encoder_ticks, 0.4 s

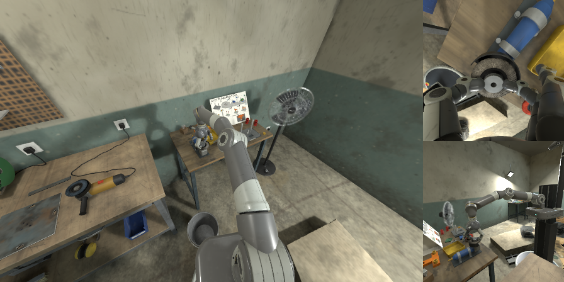R joints 4 73 36 40 -61 88 27, 814 96 115, 0 0 -100, 82 -57 0, 32, tips 0 -29 157, 30 95 176, 0 27 160, -30 96 176. Torso joints 820. Base. Head -8 43. Camera 22 144 875, 73 -11 -68, -15 -99 0
2098,2877,2453,2503,1354,3052,2359,32,0,-29,157,30,95,176,0,27,160,-30,96,176,820,0,0,2048,1951,2532

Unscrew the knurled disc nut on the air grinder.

2107,2890,2496,2492,1304,3071,1853,18,0,-16,152,30,95,176,0,5,149,-30,94,177,820,0,0,2048,1953,2532
